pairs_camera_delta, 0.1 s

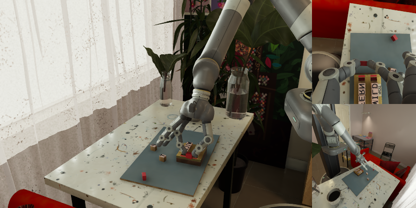R 115 154 1013, -21 98 -2, -90 -18 39, 16, tips 0 -22 176, 30 103 173, 0 18 178, -30 105 172. Camera 615, -2 -93 -37

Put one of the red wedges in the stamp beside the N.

position x=+20 y=-1 z=+40 rotation rx=-0.5 ry=-1.6 rz=-0.9 grip=-15 thumb thumb_x=+0 thumb_y=+6 thumb_z=-2 index index_x=+0 index_y=-5 index_z=+2 middle middle_x=+0 middle_y=-9 middle_z=-3 ring ring_x=+0 ring_y=+0 ring_z=-1
